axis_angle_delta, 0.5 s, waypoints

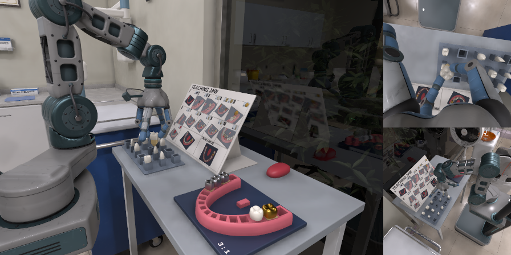R 398 191 124, -5 -6 -100, 58 81 -7, 160, tips 0 -126 136, 21 0 158, 0 125 137, -22 0 158. Base. Camera 142 -542 383, 46 83 -30, 87 -49 0

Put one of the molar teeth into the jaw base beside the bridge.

position: 4.0 -13.8 0.8; rotation: -0.02 0.01 -1.00 23.3; index: -1.3 0.0 -0.6; middle: 0.0 0.1 -0.1; ring: 1.2 0.0 -0.5
base: 0.0 0.0 0.0
